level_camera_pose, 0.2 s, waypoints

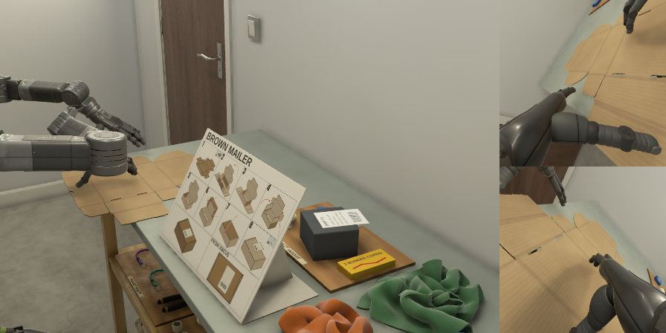R -438 728 1599, 3 100 -5, 80 1 60, 96, tips 15 -36 106, 22 130 107, 4 130 108, -13 131 104, -31 124 84. L -476 729 1883, 3 99 10, -100 2 9, 96, tips 96 21 83, 26 -139 102, 4 -151 104, -17 -140 102, -39 -125 83. Base. Camera 1571, 0 39 92, 100 1 0
R390682650503600495580501560096t500500500i500500500m500500500r500500500l500500500 L381682721503599510400502509096t500500500i500500500m500500500r500500500l500500500 B500500500

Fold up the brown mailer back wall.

R381687661503600501577497564096l500500499 L385684730508600501408507539096t512494483i500500499m500499499 B500501500
